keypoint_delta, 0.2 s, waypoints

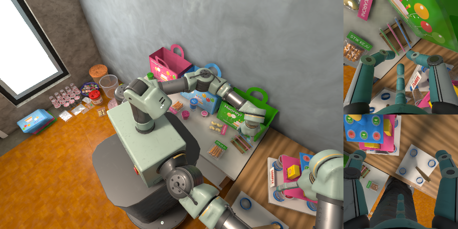R 452 657 135, 30 95 -1, -64 19 -75, 142, tips 0 -82 147, 71 41 147, -71 41 147. L 408 888 476, 21 97 10, 80 -23 55, 27, tips 0 22 147, 19 -11 146, -18 -11 147. Base. Camera 1033, 0 82 57, 100 0 0

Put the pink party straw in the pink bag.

R500500500 L498550498503496512496500508t500500499i500500500m500500500 B500500500
